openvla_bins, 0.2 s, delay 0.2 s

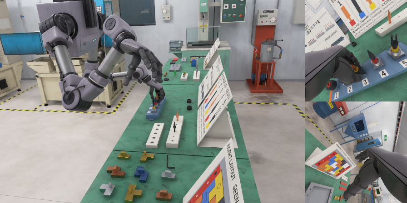R -33 -66 758, -4 97 -22, 88 -7 -47, 96, tips 15 -12 123, 26 105 124, 5 106 125, -16 106 122, -40 102 103. L 29 -14 1623, 5 93 37, -99 1 13, 29, tips 15 -26 125, 23 -70 126, 5 -71 126, -11 -40 66, -27 -37 59. Base. Camera 666, -6 -92 -38

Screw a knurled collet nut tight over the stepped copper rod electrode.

128 128 128 128 128 128 255 128 128 128 128 128 128 128 128 128 128 128 128 128 128 128 128 129 128 133 200 158 28 128 119 126 127 132 127 128 132 127 128 128 127 128 128 126 128 128 128
